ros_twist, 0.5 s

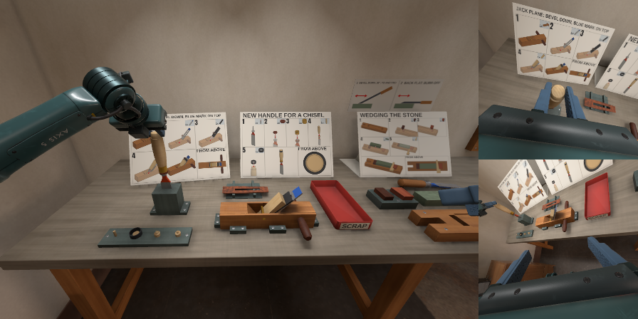R 259 -392 274, 70 37 -61, 11 -90 -43, 110. L 673 104 285, 78 -11 -62, -14 -99 0, 26. Base. Camera 118 -20 454, 87 -19 -44, -22 -98 0

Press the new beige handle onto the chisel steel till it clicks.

right_twist: {linear: {x: 0.000, y: 0.000, z: 0.000}, angular: {x: 0.00, y: 0.00, z: 0.00}}
right_gripper: {position: 0.110}
left_twist: {linear: {x: 0.001, y: -0.001, z: -0.024}, angular: {x: 0.00, y: 0.00, z: 0.00}}
left_gripper: {position: 0.000}
cmd_vel: {linear: {x: 0.000, y: 0.000}, angular: {z: 0.000}}
